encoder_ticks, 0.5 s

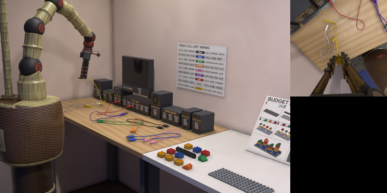R joints -20 13 27 88 10 59 -132, 536 233 1047, -15 11 -98, -55 -83 -1, 18. Torso joints 245. Base. Camera -859 -1937 1451, 66 72 -21, 74 -68 0
1817,2191,2356,3045,2164,2717,545,18,245,0,0,2048

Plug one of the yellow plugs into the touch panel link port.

1798,2143,2272,3000,2186,2812,1029,0,245,0,0,2048
